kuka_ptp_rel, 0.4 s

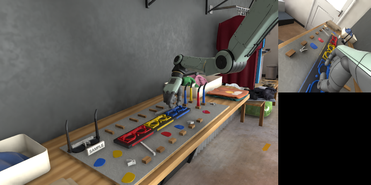R joints 4 30 61 33 -107 -109, 587 64 59, -3 -3 -100, -37 93 -1, 16, tips 22 31 129, 23 81 131, 8 52 87, -14 48 78. Torso joints 758. Base. Camera -265 715 436, 86 -44 -26, -47 -88 -5

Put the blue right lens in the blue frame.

PTP_REL {A1 -0.21, A2 -0.91, A3 1.99, A4 0.17, A5 -0.62, A6 0.96}
GRIP(15.1)
SET_middle({middle_x -1.0, middle_y 0.4, middle_z 0.9})
SET_ring({ring_x 0.0, ring_y -0.1, ring_z 1.4})
